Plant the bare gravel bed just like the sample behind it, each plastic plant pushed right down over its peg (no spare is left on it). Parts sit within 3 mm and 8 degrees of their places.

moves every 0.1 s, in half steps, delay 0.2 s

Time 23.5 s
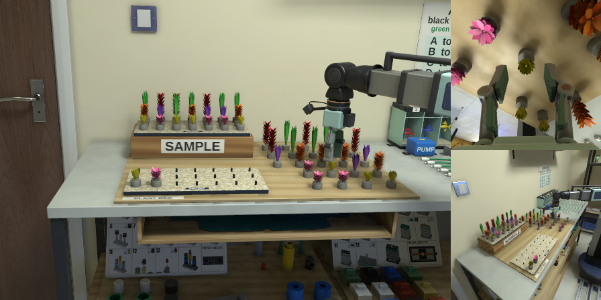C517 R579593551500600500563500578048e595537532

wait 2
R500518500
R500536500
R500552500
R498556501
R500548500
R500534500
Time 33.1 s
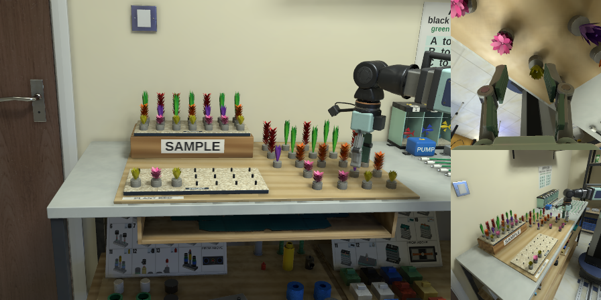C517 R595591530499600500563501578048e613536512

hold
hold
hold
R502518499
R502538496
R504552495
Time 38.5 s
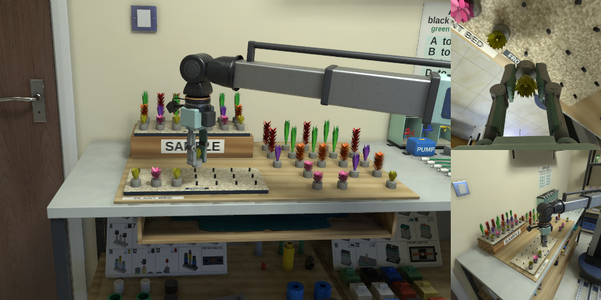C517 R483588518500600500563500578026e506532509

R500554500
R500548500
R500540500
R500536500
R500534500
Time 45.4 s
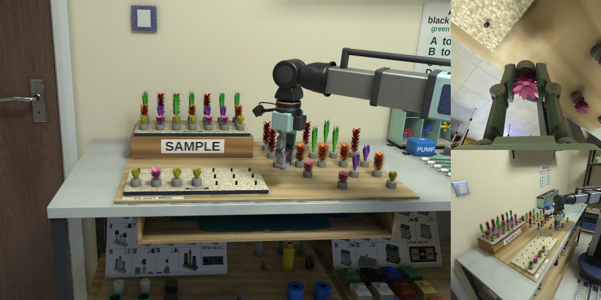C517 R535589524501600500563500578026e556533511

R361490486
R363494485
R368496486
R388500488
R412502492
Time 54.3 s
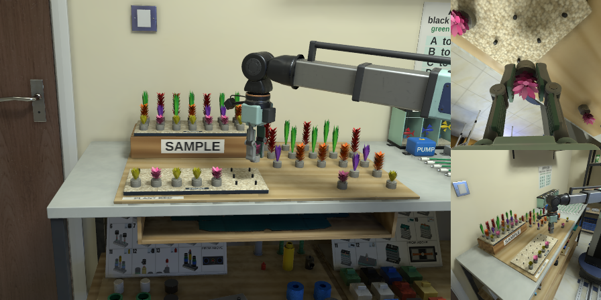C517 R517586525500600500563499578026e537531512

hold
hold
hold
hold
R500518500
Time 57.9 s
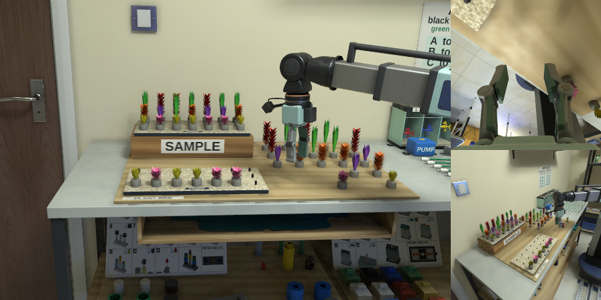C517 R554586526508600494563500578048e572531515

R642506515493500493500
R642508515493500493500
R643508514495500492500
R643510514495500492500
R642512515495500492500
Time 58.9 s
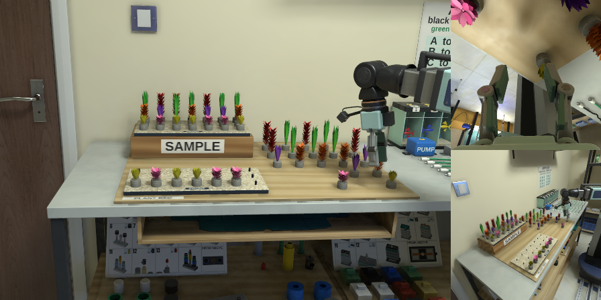C517 R609590532516598486563501577048e616536520

hold
R506504501
hold
hold
hold
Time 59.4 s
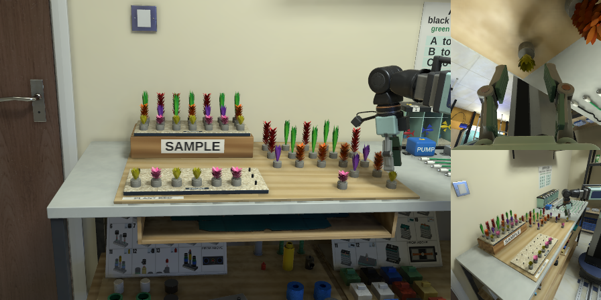C517 R615593533516598487563500578048e620538520

R503518498
R505536497
R505552497
R503554498
R502546499
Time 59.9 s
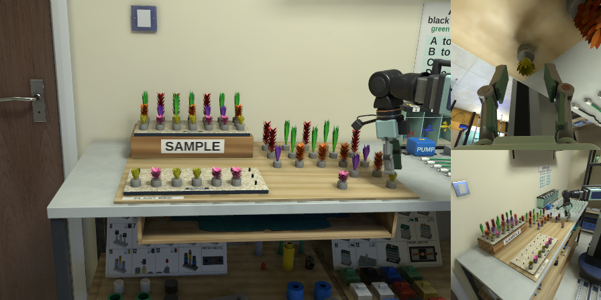C517 R616597532516598487563500578048e621541519

R500534500
hold
hold
hold
R500502500500500500472
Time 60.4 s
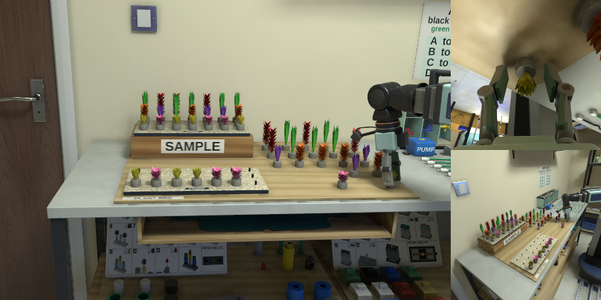C517 R616604532516598487563500578048e621546519

hold
hold
hold
hold
hold
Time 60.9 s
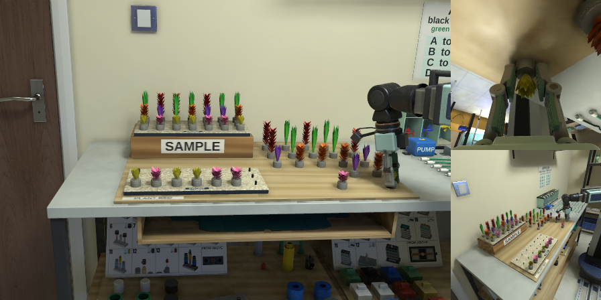C517 R616604532516598487563500578026e621546519

R499496498
R490478499
R477456498
R452442495
R424438491
R397444489
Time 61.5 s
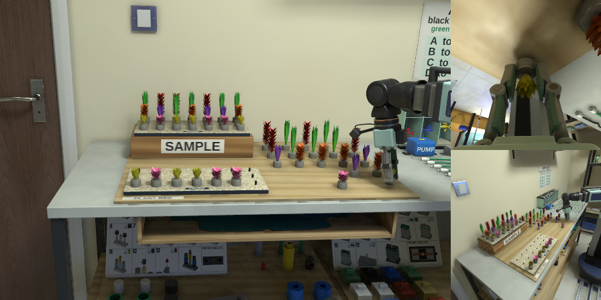C517 R613599532516598487563500578026e618542519

R377452488
R367460487
R360468484
R357474483
R356480484
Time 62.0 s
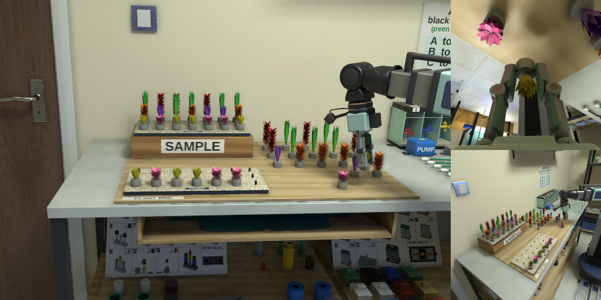C517 R590589530517598487563500578026e598535519

R356484484
R356486484
R356488484
R356490484
R356492484
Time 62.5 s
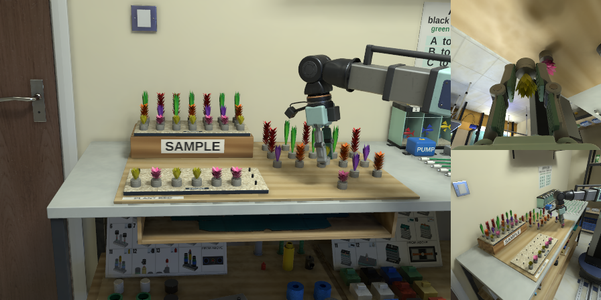C517 R562586527517598487563500578026e572532519

R356494484
R358498485
R364502486
R384510488
R411516490
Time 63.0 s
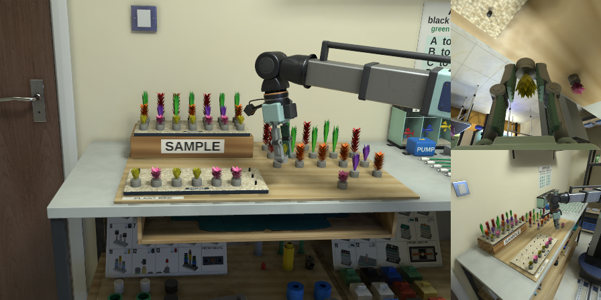C517 R533585524517598487563500578026e545531518

R445514492
R472508496
hold
hold
hold
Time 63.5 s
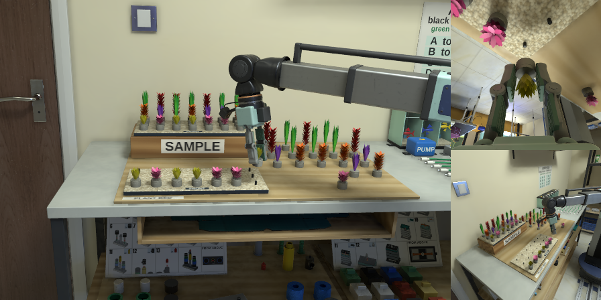C517 R522587522516598487563500578026e534532518

hold
R500518500
R502536499
R502550499
R502552499
R502548499
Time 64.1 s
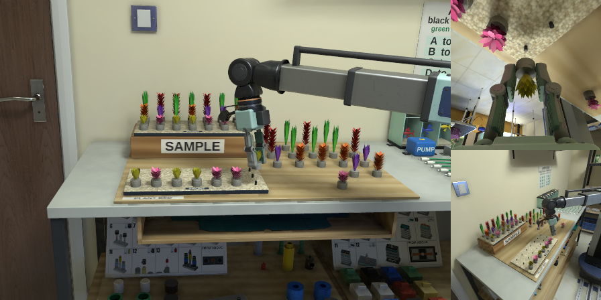C517 R522591522516598487563500578026e534536518

R500540500
R500536500
R500534500
R500524500
hold
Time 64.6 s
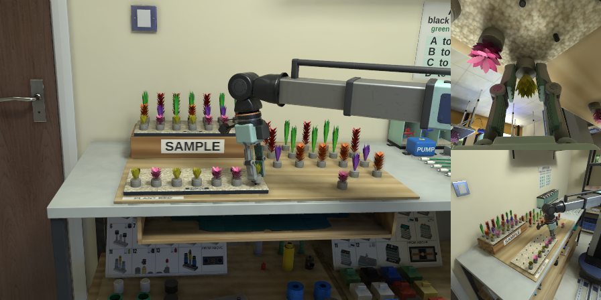C517 R522599522516598487563500578026e534543518

hold
hold
R500506500500500500518
hold
hold
R502500499
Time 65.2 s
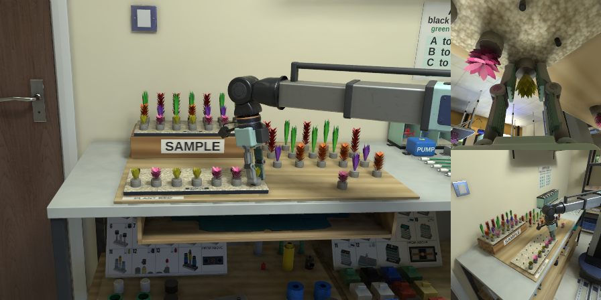C517 R522601522516598487563500578036e534545518

R500482500
R500448500
R503414505501500502503
R508392516504500507500
R518402536508500509505
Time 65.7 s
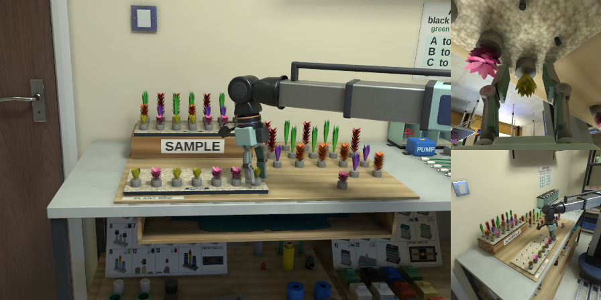C517 R522597522516598487563500578044e535539518

R530428559509500511500
R545460583509500511500
R560484604509500511500
R573494617509500511500
R583500620510500512500
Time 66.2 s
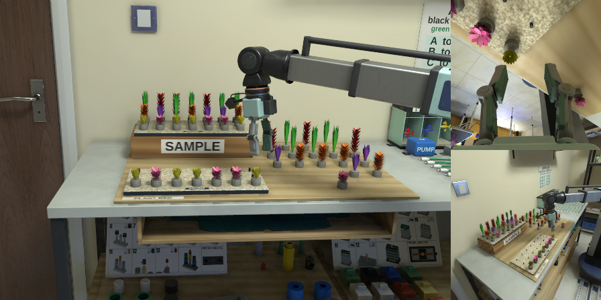C517 R527582532510599492563500578049e544527525

R587504620510500512500
R592506617512500511500
R596510612510500508500
R598514606
R591520592
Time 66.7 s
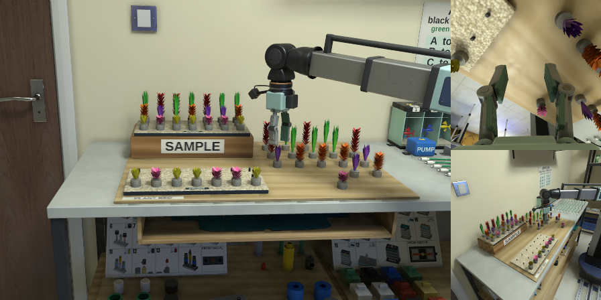C517 R543582555502600498563501578049e563527542

R575526574
R551526548
R529518527
hold
hold
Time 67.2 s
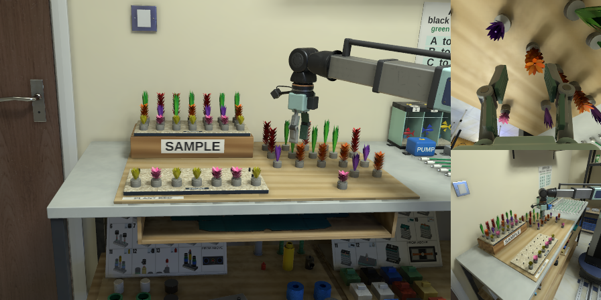C517 R558586571500600500563500578049e575531553

hold
hold
R500524500
R501546497
R501564497
R500568500
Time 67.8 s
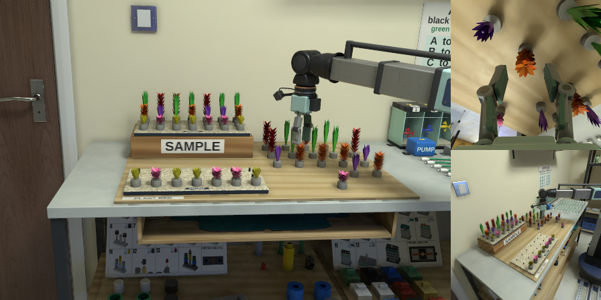C517 R559589572500600500563500578049e576534553

R500556500
R500540500
hold
hold
hold
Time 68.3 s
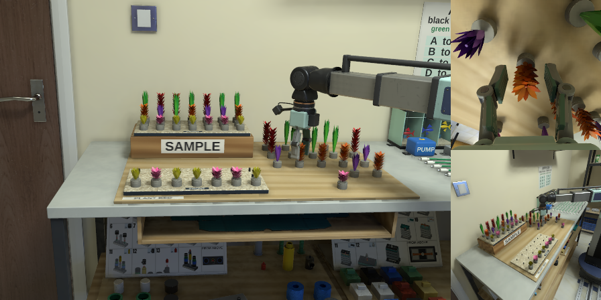C517 R559600572501600500563500578049e576543553

R500502500500500500471
hold
hold
hold
hold
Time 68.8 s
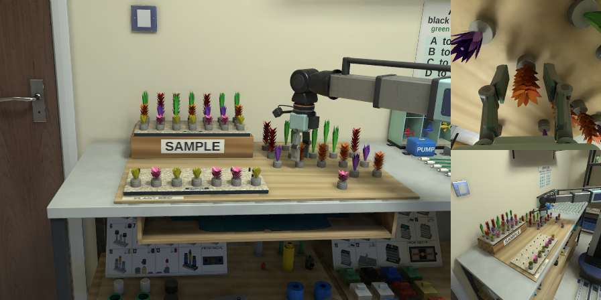C517 R559600572501600500563500578026e576543553

hold
R500496500
R494476494
R485452488
R470436474
R454432460
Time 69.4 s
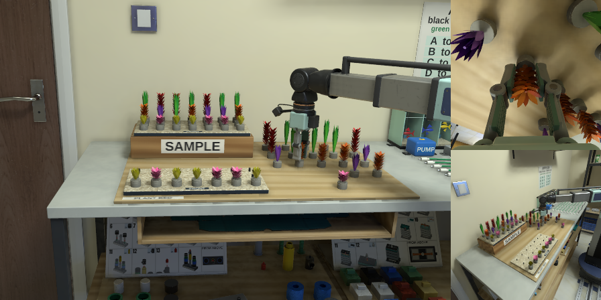C517 R559597571500600500563500578026e575540552

R434438444
R418444433
R403454424
R391464420
R383474420
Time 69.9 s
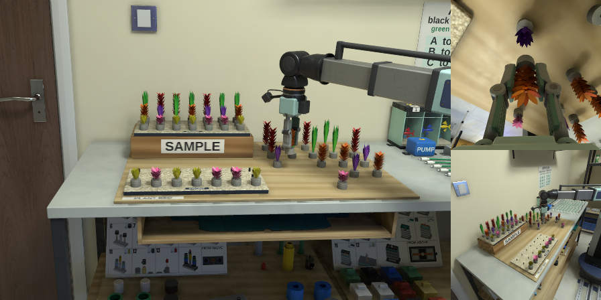C517 R546585560501600500563499578026e564530543

R377478421
R373484426
R371488430
R369492434
R367494439
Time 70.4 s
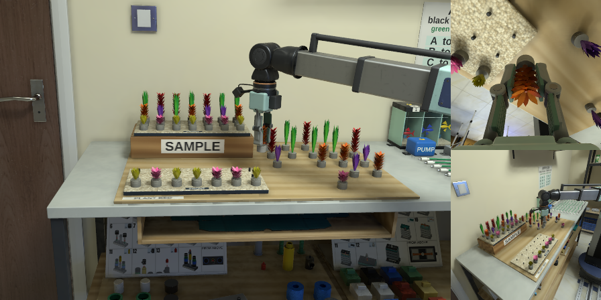C517 R522581545501600500563499578026e542526531

R363496444
R362498450
R358500455
R358500459
R357500465
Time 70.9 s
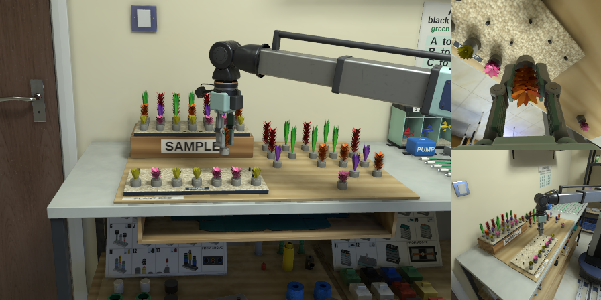C517 R495580534501600500563499578026e517525523

R356500470
R355500476
R353500481
R356502484
R360504488
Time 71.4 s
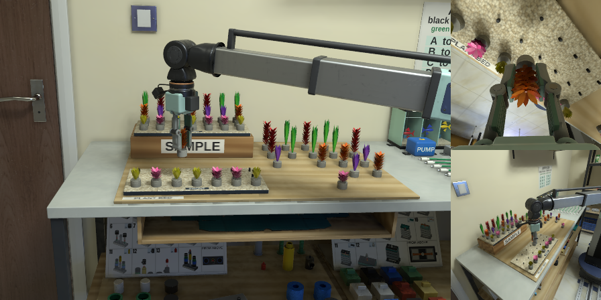C517 R467580529501600500563499578026e489525519

R381506495
R405506496
R441504500
R469502500
R488502500
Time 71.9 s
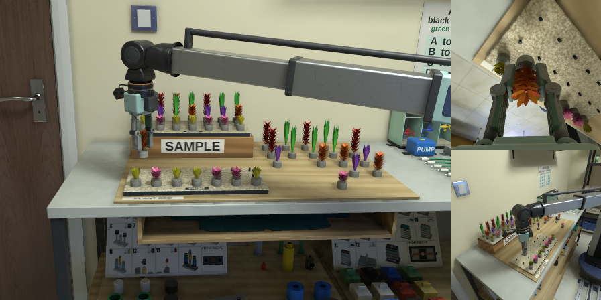C517 R445581527501600500563499578026e467526518

hold
hold
hold
R501520502
R499542503
R499560503
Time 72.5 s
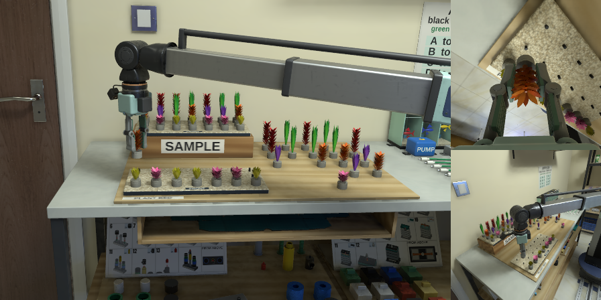C517 R443582527500600500563500578026e466527518

R498564501
R500556500
R500546500
R500538500
R500532500
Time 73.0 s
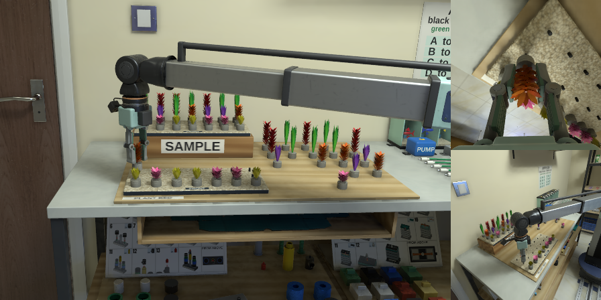C517 R443592527501600500563500578026e466537518

R500524500
hold
hold
R500508500500500500518
hold
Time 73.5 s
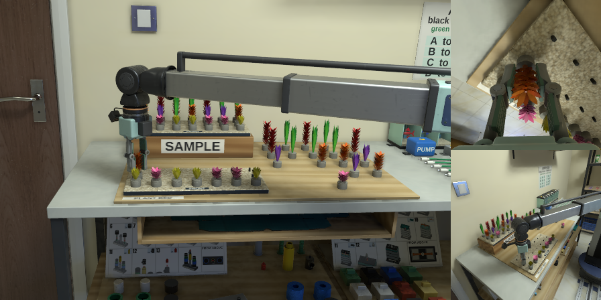C517 R443597527500600500563500578026e466540518

hold
hold
R500492500
R500464500
R501430502
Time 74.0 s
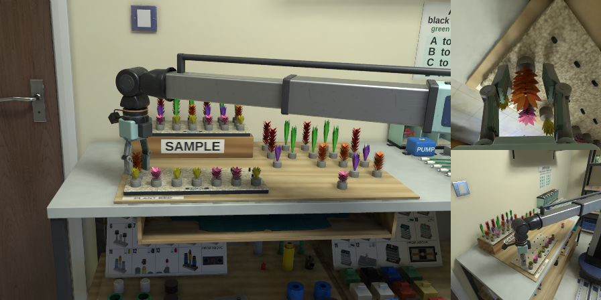C517 R443598527500600500563500578044e466541518

R507400503
R516388507500500500504
R541402517
R567424528500500500505
R598456543
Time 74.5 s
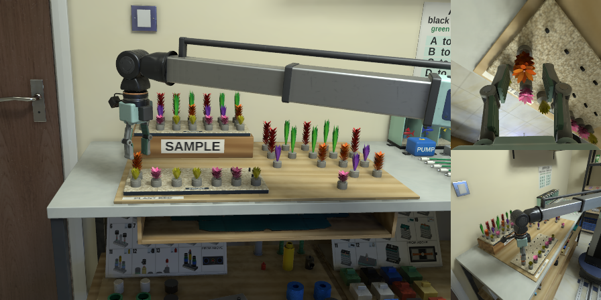C517 R444583528500600500563500578045e468526519

R619480550
R631496555
R638504558
R638506558
R638506558
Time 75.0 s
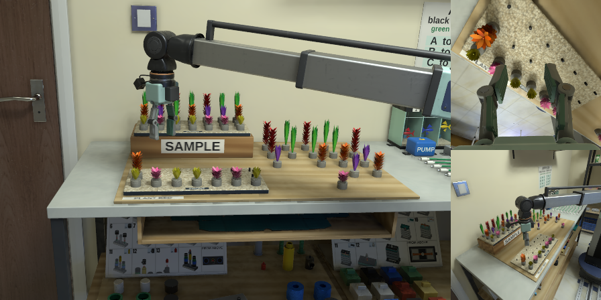C517 R465576537500600500563500578049e490521527

R636508559
R638508558
R639508559
R639508559
R639510559
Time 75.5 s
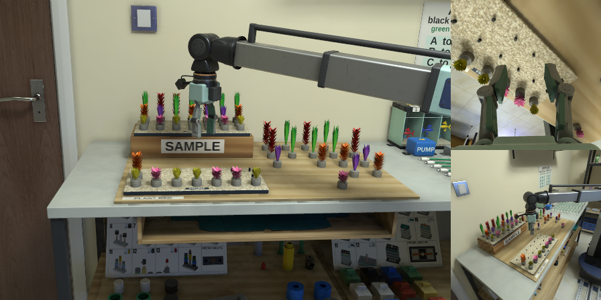C517 R492577548500600500563500578049e516523537

R636512559
R638516558
R636518559
R635524557
R627528555
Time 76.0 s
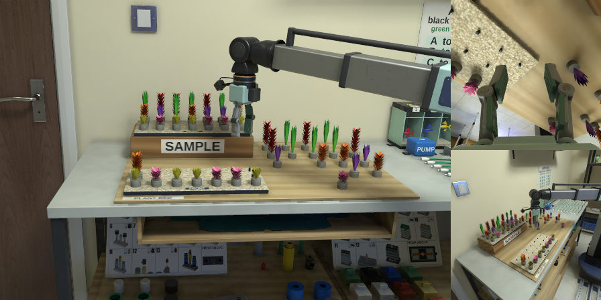C517 R519579560500600500563500578049e541525546

R605536543
R577538532
R545530519
R522518509
hold
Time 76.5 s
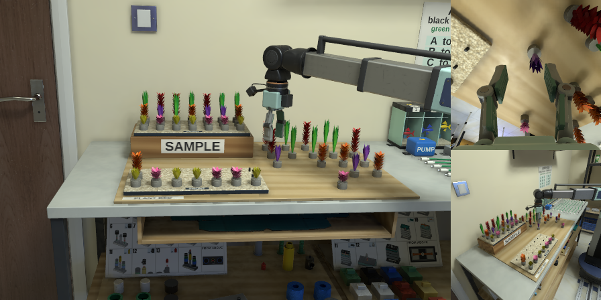C517 R540585569500600500563500578049e559531552

hold
hold
hold
hold
R500524500
R500546500
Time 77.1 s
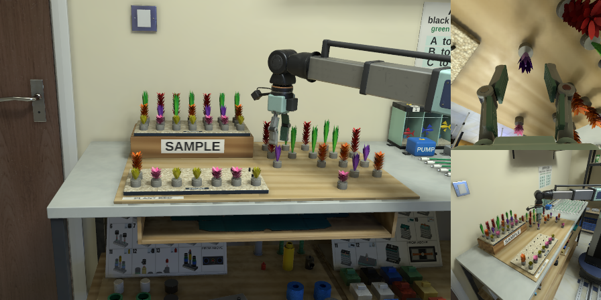C517 R542587570500600500563500578049e560531552

R500566500
R500568500
R500556500
R500538500
R500522500
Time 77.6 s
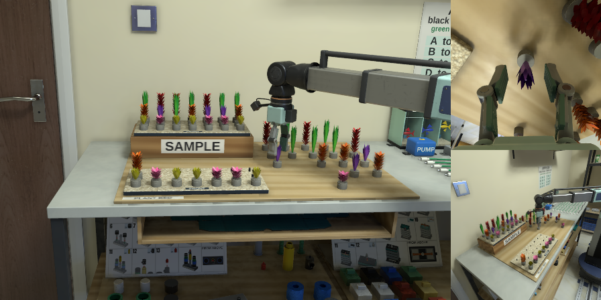C517 R542598570500600500563500578049e560541552

hold
hold
R500500500500500500471
hold
R500500500
hold
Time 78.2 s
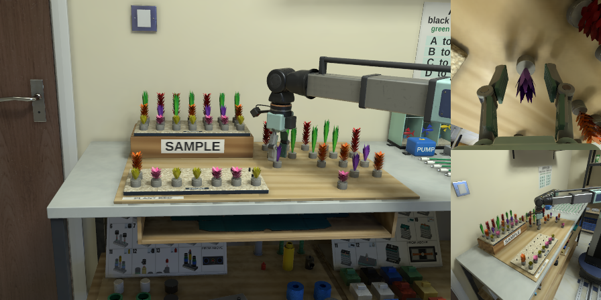C517 R542600570500600500563500578049e560543552

hold
hold
R499498498
R490478495
R479456489
R456440478
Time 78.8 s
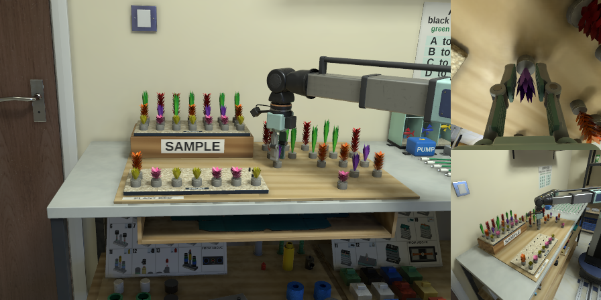C517 R542600570500600500563500578026e559542552

R432438467
R406442455
R389448447
R378458442
R373466441
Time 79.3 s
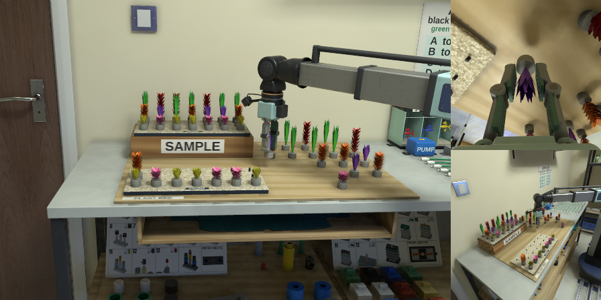C517 R530589564500600500563499578026e547532547

R371472437
R368478436
R368480436
R368482436
R368484436
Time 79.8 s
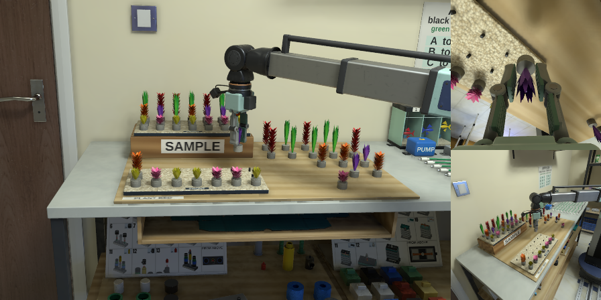C517 R505583552501600500563499578026e523527537

R368486436
R367488435
R368490436
R369494438
R375500439
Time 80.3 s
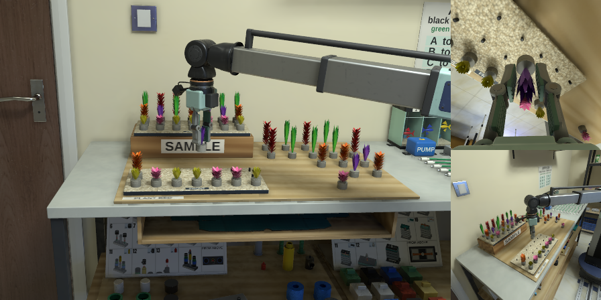C517 R479580540501600500563499578026e499525527

R394508448
R419514461
R449512475
hold
hold
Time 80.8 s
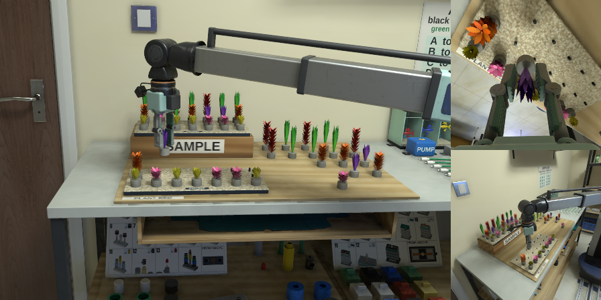C517 R458581529501600500563499578026e480526520

hold
hold
R500522500
R498544501
R498562501
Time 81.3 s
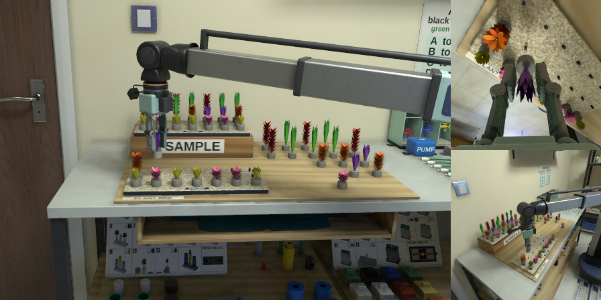C517 R456582529500600500563500578026e479527519

R498566501
R500554500
R500544500
R500538500
R500534500
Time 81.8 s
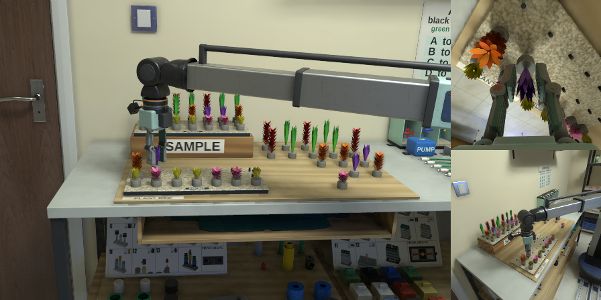C517 R456593529500600500563500578026e479537519

R500526500
hold
hold
hold
R500508500500500500518
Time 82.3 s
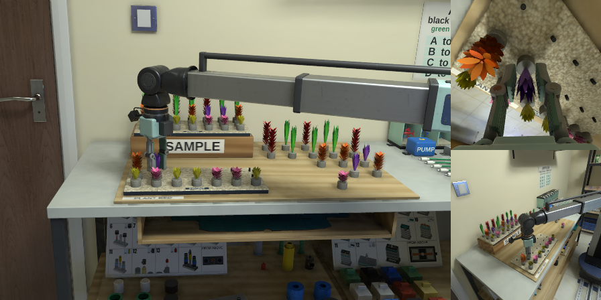C517 R456597529500600500563500578026e479540519

hold
hold
R500502500
hold
hold
R500482500
